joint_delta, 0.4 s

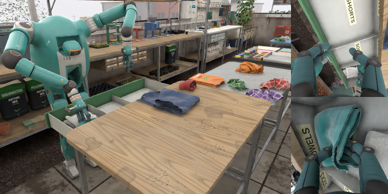R joints 71 46 -96 93 27 -50 -87, 543 -169 726, 57 3 -82, -82 -4 -57, 16, tips 0 -16 145, 12 16 146, -12 16 146. L joints 117 73 -120 116 -76 59 36, 408 261 942, 1 0 -100, 94 -33 0, 49, tips 0 34 146, 12 -33 147, -12 -32 147. Torso joints 482. Base. Camera 1474 -659 1317, -64 66 -39, 72 70 -1

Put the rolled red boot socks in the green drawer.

R512508497515534495486516t500492501i500507500m500507500 L500500500500500500500501t500500500i500500500m500500500 B500500500
